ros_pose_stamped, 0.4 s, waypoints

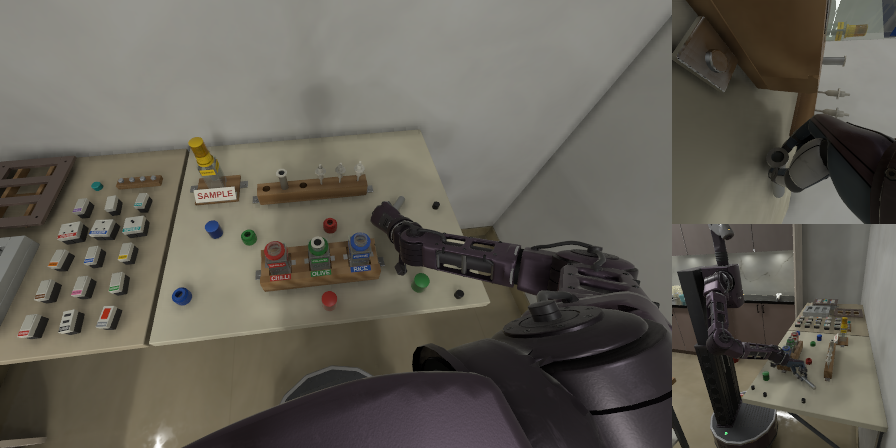R 478 -294 17, 48 -57 -67, 77 64 1, 6, tips 13 25 104, 14 52 105, 6 36 58, -8 34 52, -17 34 47. Base. Head -19 58. Camera 116 -25 659, 51 -17 -84, -32 -95 0
pose: {position: {x: 0.4777, y: -0.2941, z: 0.0169}, orientation: {x: 0.387, y: 0.828, z: -0.169, w: 0.370}}
gripper: {position: 0.0064}
thumb: {thumb_x: 0.0130, thumb_y: 0.0251, thumb_z: 0.1039}
index: {index_x: 0.0136, index_y: 0.0518, index_z: 0.1050}
middle: {middle_x: 0.0057, middle_y: 0.0364, middle_z: 0.0583}
ring: {ring_x: -0.0080, ring_y: 0.0335, ring_z: 0.0522}
little: {little_x: -0.0174, little_y: 0.0340, little_z: 0.0467}
base: {forward: 0.0000, left: 0.0000, turn_left: 0.000}
head: {pan: -0.325, tilt: 1.004}

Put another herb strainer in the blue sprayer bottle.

pose: {position: {x: 0.4781, y: -0.2937, z: 0.0323}, orientation: {x: 0.387, y: 0.828, z: -0.169, w: 0.370}}
gripper: {position: 0.0000}
thumb: {thumb_x: 0.0139, thumb_y: 0.0372, thumb_z: 0.1002}
index: {index_x: 0.0148, index_y: 0.0389, index_z: 0.1011}
middle: {middle_x: 0.0058, middle_y: 0.0364, middle_z: 0.0536}
ring: {ring_x: -0.0080, ring_y: 0.0334, ring_z: 0.0490}
little: {little_x: -0.0177, little_y: 0.0338, little_z: 0.0436}
base: {forward: -0.0003, left: 0.0007, turn_left: 0.000}
head: {pan: -0.323, tilt: 1.005}
